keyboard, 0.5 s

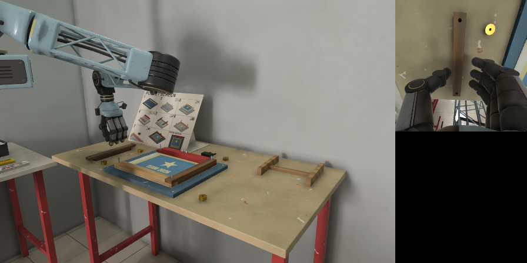R -406 350 1282, 2 100 2, 78 0 -62, 43, tips 0 -35 176, 30 32 178, 0 32 178, -30 31 178. Camera 433, -1 25 97, 100 2 0

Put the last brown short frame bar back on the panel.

> a6 f21 w5 k1 x1
